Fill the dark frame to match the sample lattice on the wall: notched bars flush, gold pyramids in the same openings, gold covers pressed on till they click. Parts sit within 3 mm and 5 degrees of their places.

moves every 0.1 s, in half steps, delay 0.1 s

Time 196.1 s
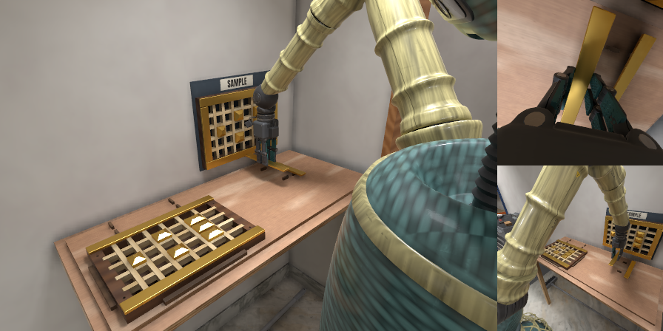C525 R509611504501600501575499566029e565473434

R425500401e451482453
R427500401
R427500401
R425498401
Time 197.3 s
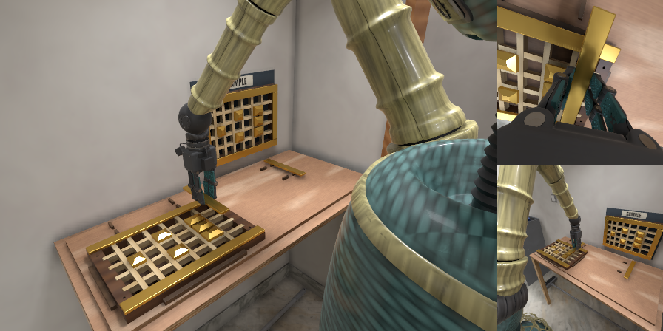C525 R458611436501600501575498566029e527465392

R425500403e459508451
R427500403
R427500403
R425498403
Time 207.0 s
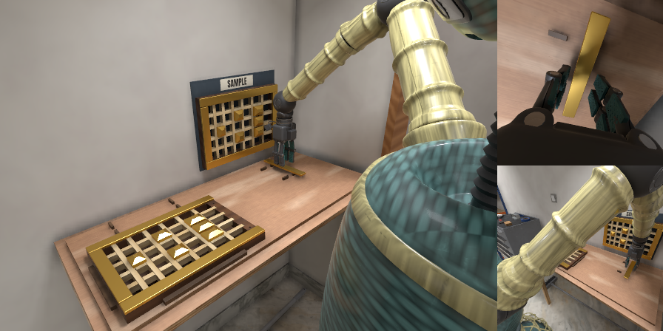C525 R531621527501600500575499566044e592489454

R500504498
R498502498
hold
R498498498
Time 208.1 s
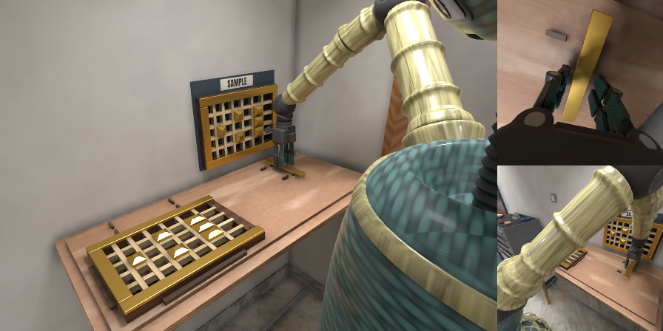C525 R530624527502600501575498566044e591492456

hold
hold
hold
R500500500
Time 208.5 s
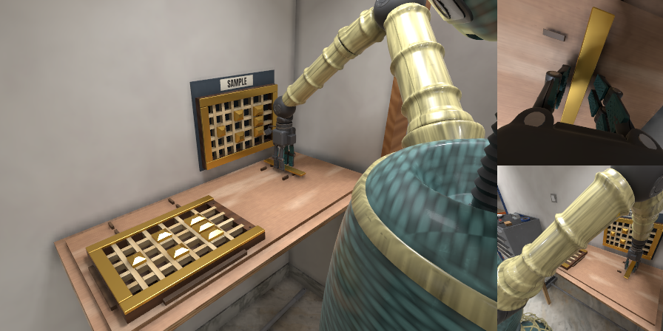C525 R530625527501600501575499566044e591492456

hold
hold
hold
R498498498
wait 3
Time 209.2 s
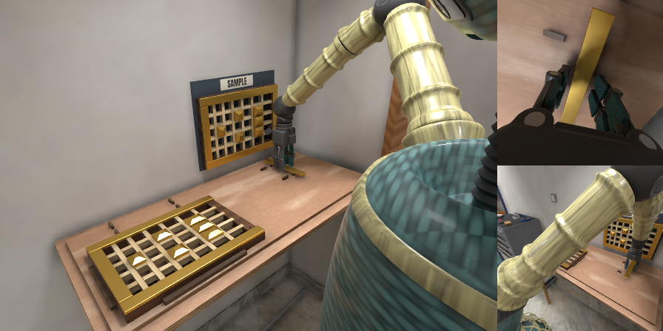C525 R530625527501600501575499566044e591492456

R500498498498500500460
R500498498498500500460
R500500500500500500460
R500500500502500500469
hold
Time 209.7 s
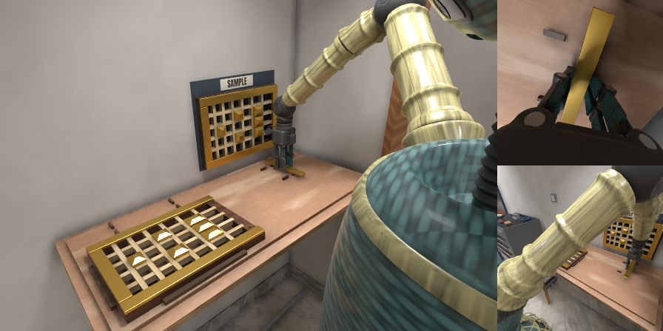C525 R530625527501600500575499566029e591492456

R500500500500500500500
R500494500
R500484498
R498468496
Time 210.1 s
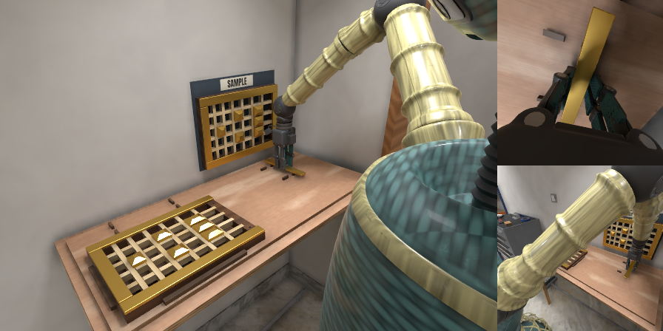C525 R530625527501600500575499566029e592491456

R498452496
R490446482
R477446458
R461456431e489458460
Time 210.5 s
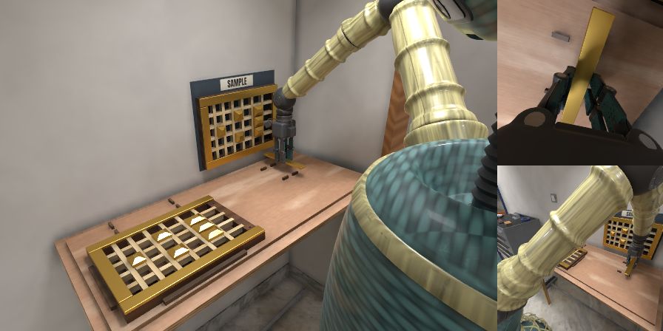C525 R529615524501600500575499566029e592485450

R449476407e477460460
R444492399e465462459
R442500397e461466459
R440500395e459468461
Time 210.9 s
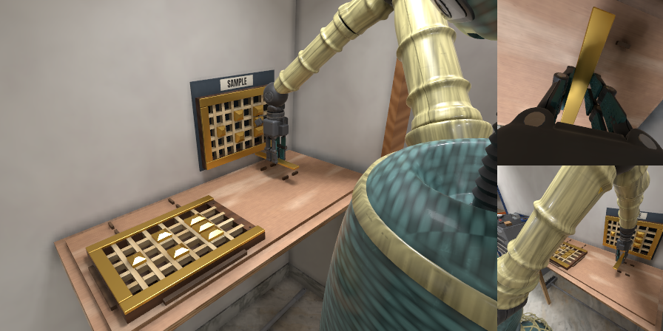C525 R519610507502600501575498566029e587478443

R440498393e457470459
R442498393e457472459
R442500395e455474457
R440498397e453476457
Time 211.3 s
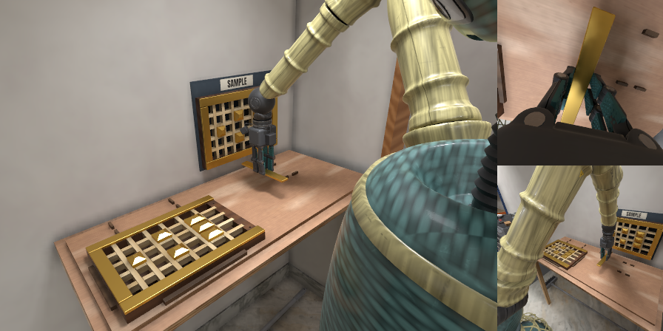C525 R505611481502600501575498566029e574469430

R438500393e451478457
R440498395e451480455
R442498395e451482453
R442502399e449486457
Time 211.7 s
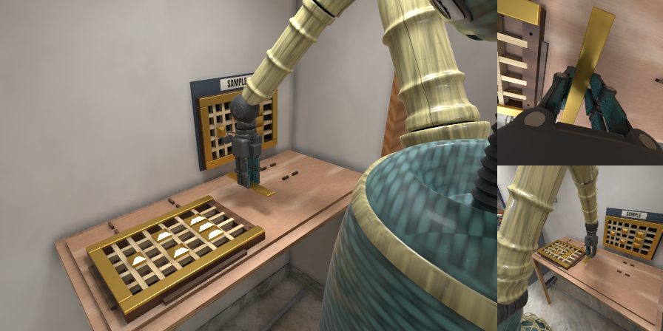C525 R493611461502600501575498566029e565465422

R449506409e453490461
R461514429e458496473
R473528454e462506491
R484532476e468510504
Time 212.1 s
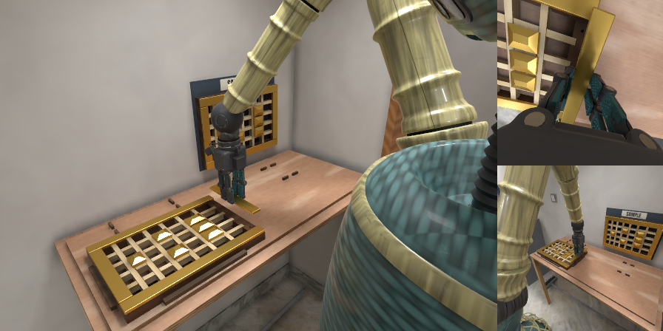C525 R482613441502600501575498566029e553463412

R494526492e480510508
R498516498e488506506
R500510498e494504504
Re496502500
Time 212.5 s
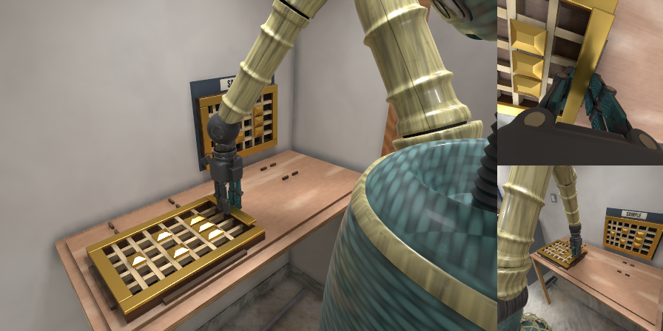C525 R480618438501600500575499566029e548465413

hold
hold
R502500500
hold
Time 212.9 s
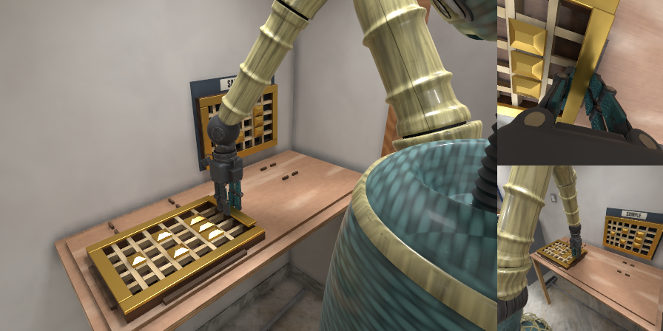C525 R480619438501600500575499566029e548465413

R502500502
R502500502
R502500500
hold
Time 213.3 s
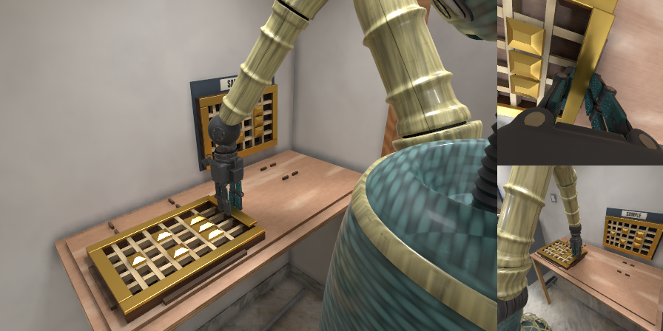C525 R480619439501600500575499566029e548465414

hold
R500502498
R500504500502500498500
R500508500
R498510498
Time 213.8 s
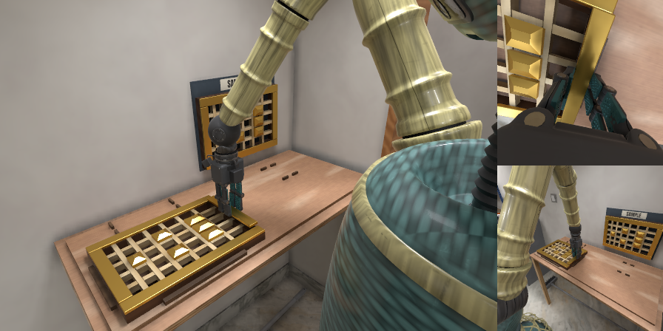C525 R481620439502600501575498566029e546465413

R500510500
R500510500
R502508500
hold
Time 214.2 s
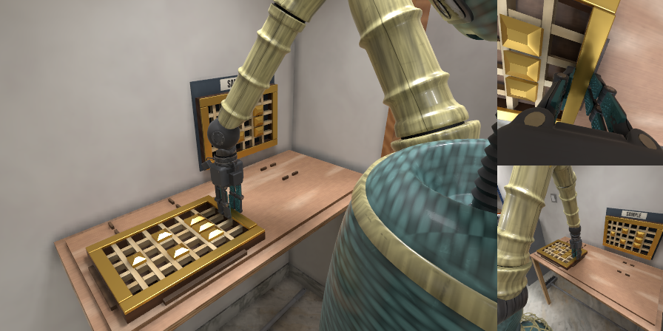C525 R480622438502600501575498567029e545466413

hold
hold
R502506500
R502512500
R502518500
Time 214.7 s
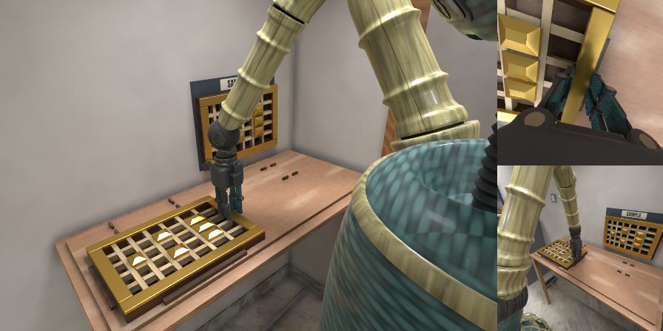C525 R480622438502600501575498567029e544466414

R502524500
R502526500
R502526500
hold
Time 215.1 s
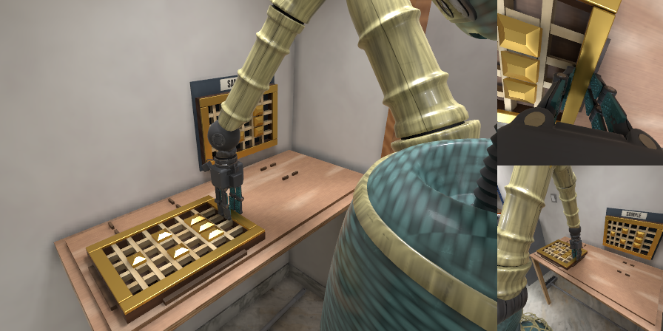C525 R480623438502600501575498567030e544467414

hold
R500514500
R500506500
R500500500
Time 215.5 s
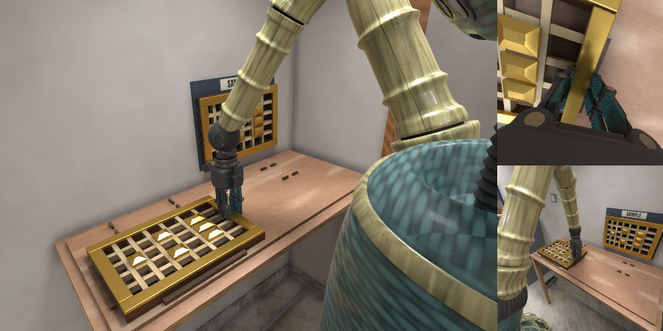C525 R480623438502600501575498567029e544467414

R500494500
R500492500
hold
R502492500
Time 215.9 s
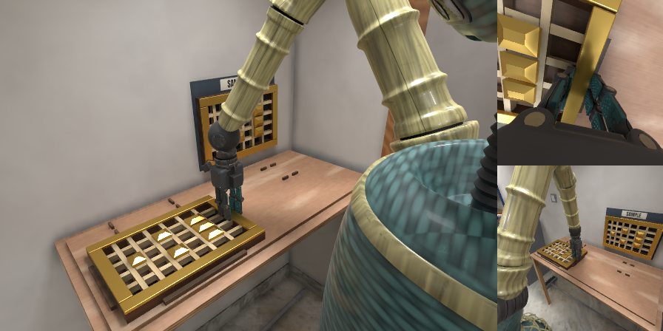C525 R480623438502600501575498567029e544466413

R502492500
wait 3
R502498500
R502500500500502500510
R502502500
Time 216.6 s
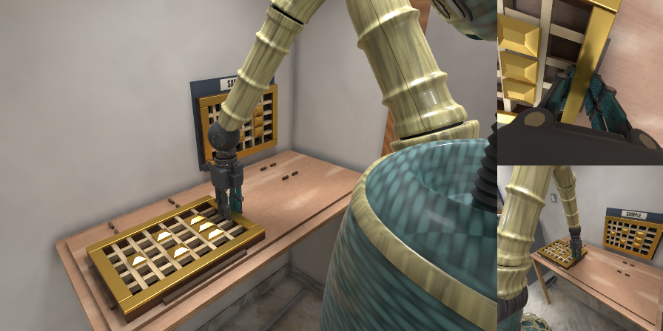C525 R480623438502600501575498566031e544466413

hold
hold
R498500498
hold
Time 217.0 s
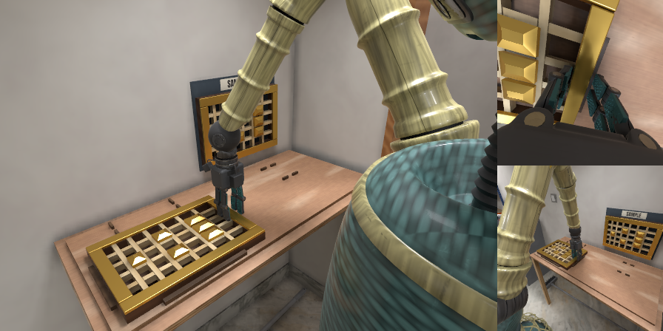C525 R481623438502600501575498566039e544466413

hold
hold
R500488500
R500474500500498500540e526492502
R502450498500498500540
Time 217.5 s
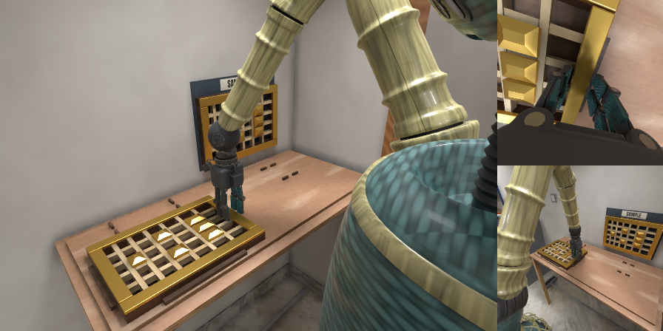C525 R480621438502600501575498566039e546465413

R506430496498500500540
R522414482500500500540
R536410471500500500540
R536434473500500498540
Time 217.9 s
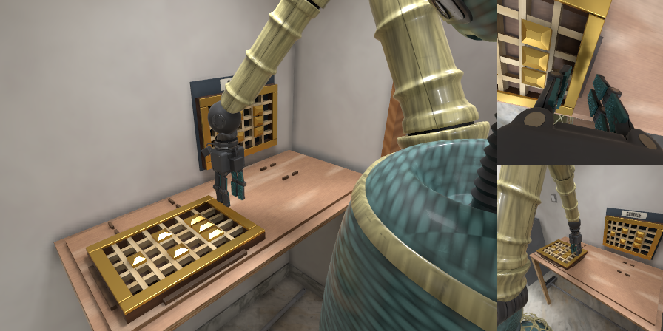C525 R482608437502600501575498566049e557460408

R526468482500500498539
R516486488
R516484486
R520482484
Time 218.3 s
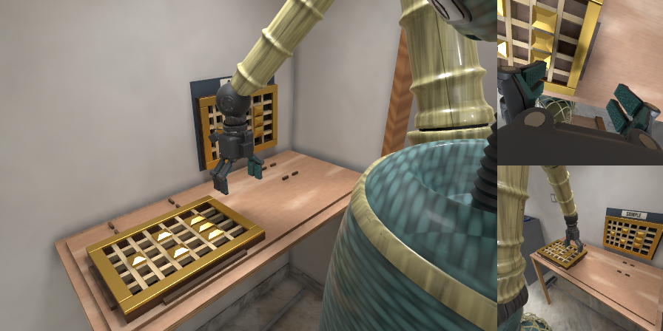C525 R488598432502600501575498566112e568455401

R520484484e532494494
R518486484498500498500e550506531
R518484486e581524581
R520486486e596544613
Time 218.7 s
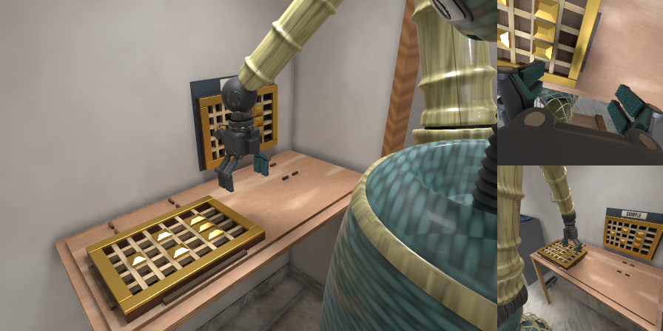C525 R493594428503600501575497566112e581456407

R522486486e592554613
R520486484e575550587
R520486482e563546567
R522488482e555544559
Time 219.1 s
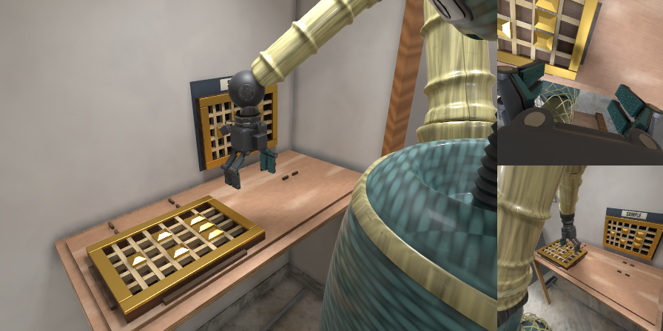C525 R498591425502600501575498566112e599467426

R522488484e549542555
R518490486e541540547
R510494490e522526530
R502498496500500500500
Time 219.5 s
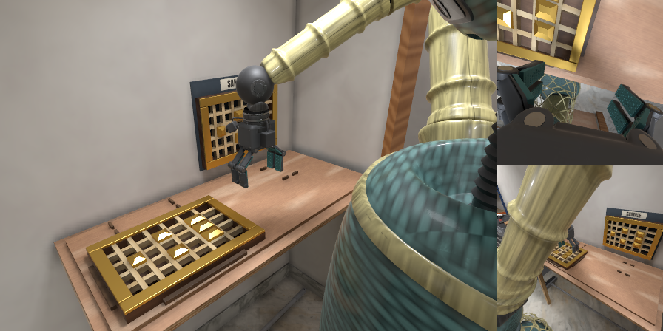C525 R502588422502600501575498566112e607475436

hold
hold
R500500500
hold
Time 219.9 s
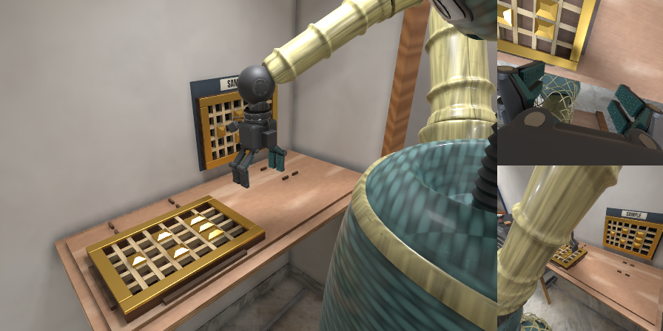C525 R502588421502600501575498566112e607475436

hold
R498498498
hold
R498500500
hold
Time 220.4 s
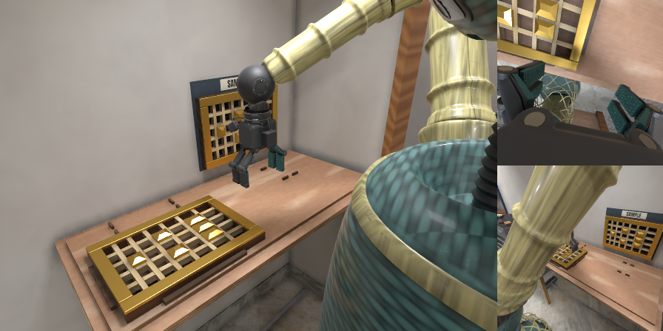C525 R502588421502600501575498566112e607475436

hold
hold
hold
hold
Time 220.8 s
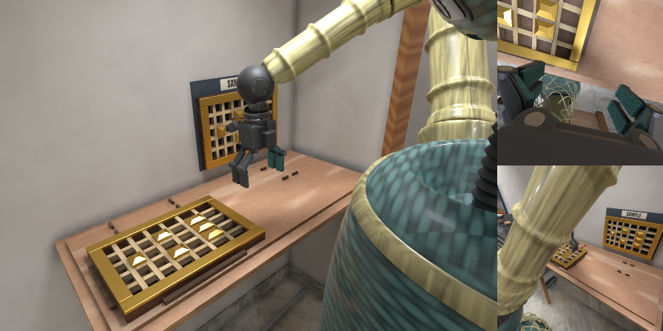C525 R502588422502600501575498566112e607475436

hold
hold
hold
hold
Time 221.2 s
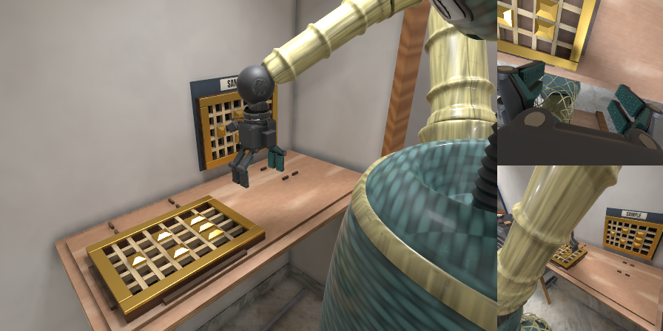C525 R502588422502600501575498566112e607475436

done
